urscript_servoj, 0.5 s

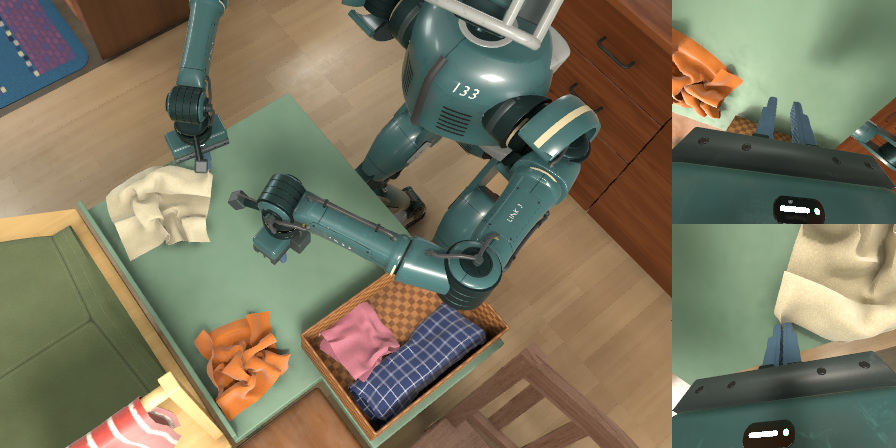R joints 102 44 -111 92 -82 77 -34, 502 -236 33, 0 0 -100, 98 -18 0, 2. L joints 99 19 -92 82 99 -93 -11, 496 52 119, -1 0 -100, -96 -26 1, 20. Torso joints 248. Base. Camera 734 437 1212, -28 -31 -91, -79 61 4
servoj([1.7765, 0.7681, -1.9348, 1.6038, -1.4270, 1.3482, -0.5997]) # right
rq_move(251) # right
servoj([1.7344, 0.3318, -1.6029, 1.4370, 1.7283, -1.6147, -0.1968]) # left
rq_move(208) # left
set_torso([0.248])
set_base([0.000, 0.000, 0.0000])

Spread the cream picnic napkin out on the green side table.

servoj([1.8290, 0.8664, -1.9713, 1.8383, -1.4607, 1.3348, -0.4668]) # right
rq_move(255) # right
servoj([1.7329, 0.3319, -1.6041, 1.4380, 1.7266, -1.6129, -0.1961]) # left
set_torso([0.249])
